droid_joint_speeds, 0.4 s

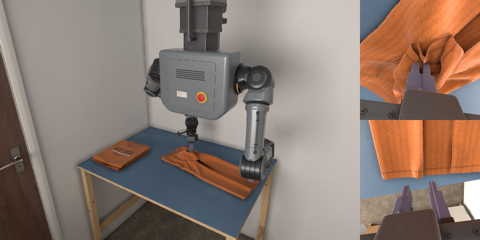R joints -28 7 -1 113 -53 -82 -33, 233 -211 92, 0 0 -100, 100 0 0, 30. L joints 52 46 -99 95 -54 -28 72, 356 253 80, 0 0 -100, -86 -51 0, 4. Torso joints 635. Base. Camera -931 -501 892, 78 51 -37, 54 -84 -1

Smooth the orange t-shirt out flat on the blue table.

[0.00, 0.00, 0.00, 0.00, 0.00, 0.00, 0.00, 0.68, 0.06, 0.17, -0.01, 0.28, -0.07, -0.05, -0.11, 1.00, 0.000, 0.000, 0.000, 0.000]
